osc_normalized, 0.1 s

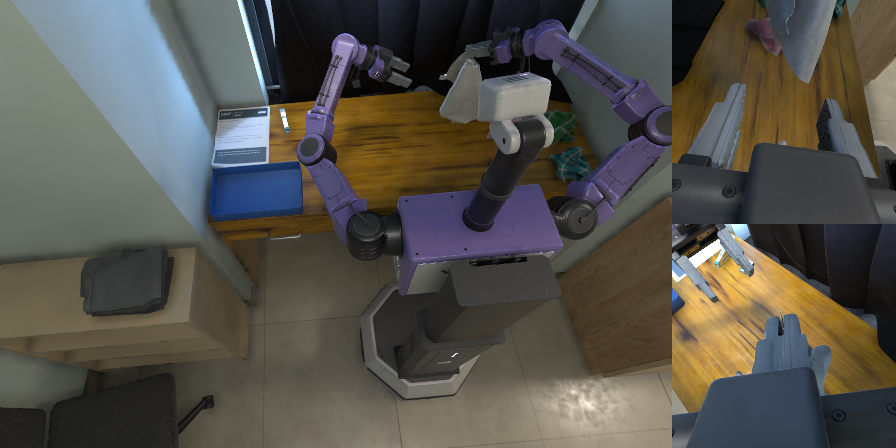R 595 -121 410, 54 67 -50, 78 -63 0, 2. L 626 56 318, -8 -88 -48, -100 9 0, 60. Base. Camera -342 318 1179, 47 0 -88, -8 -100 -4

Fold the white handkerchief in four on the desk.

[0.003, -0.006, 0.001, 0.002, -0.008, 0.049, 0.94, 0.000, 0.000, 0.000, 0.000, 0.000, 0.000, -0.28, 0.000, 0.000, 0.000]
